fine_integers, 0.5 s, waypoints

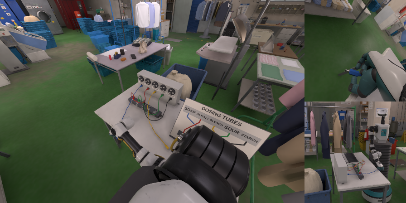R 477 -167 794, 2 -4 -100, 85 53 0, 11, tips 17 28 106, 17 65 108, 6 43 74, -10 40 66, -21 39 59. Base. Head -49 44. Camera 49 -64 1515, 47 -54 -70, -75 -66 1
47663,-16692,79371,14983,27132,-399,1087,1718,2830,10630,1740,6544,10786,608,4290,7368,-1014,4019,6608,-2117,3906,5922,0,0,0,-8486,7631

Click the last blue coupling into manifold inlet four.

47642,-16565,79137,14983,27136,-399,281,1719,3330,10630,1862,5834,10805,606,4305,7397,-1029,3992,6526,-2079,3908,5943,-2,-9,0,-8493,7632
